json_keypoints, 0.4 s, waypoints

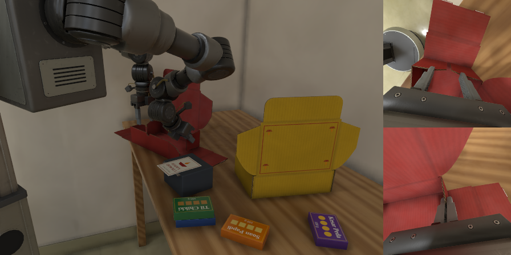R 554 -93 50, 70 -6 -71, -8 -100 0, 2. L 545 154 83, 0 -1 -100, 100 -9 0, 60. Base. Camera -267 -739 475, 74 58 -34, 62 -79 0
{"right": {"points": [469.3, -86.5, 135.1, 554.5, -82.5, 49.9, 552.6, -104.5, 49.9]}, "left": {"points": [545.3, 155.3, 202.6, 585.2, 150.8, 82.6, 505.6, 158.1, 82.5]}, "base": [0.0, 0.0, 0.000]}

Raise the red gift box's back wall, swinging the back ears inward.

{"right": {"points": [471.3, -85.7, 132.3, 555.7, -69.8, 45.4, 551.9, -115.8, 45.5]}, "left": {"points": [547.2, 155.9, 191.4, 587.7, 151.4, 71.3, 505.9, 158.9, 71.5]}}
